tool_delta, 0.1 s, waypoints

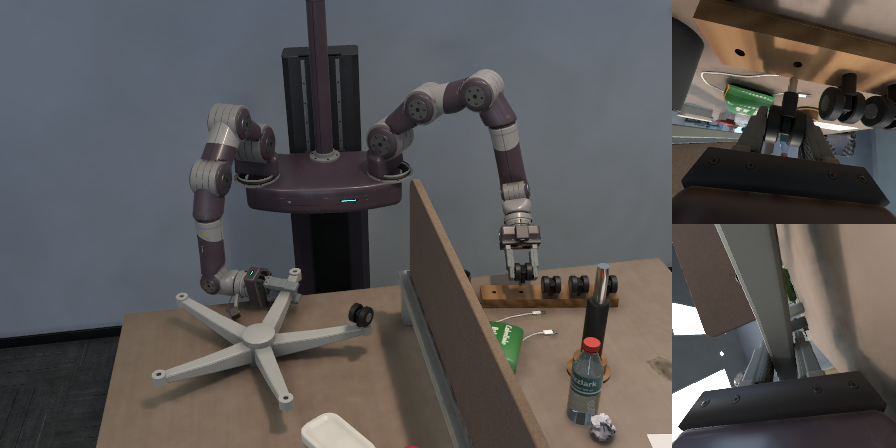R -158 1086 1592, 94 0 -34, 7 98 20, 31. L 409 1050 1578, -3 65 -76, 100 -1 -4, 45. Base. Camera 1146, -2 49 87, 100 5 0

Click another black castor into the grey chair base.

R507498539505523500469 L473464471500500500490 B500500500
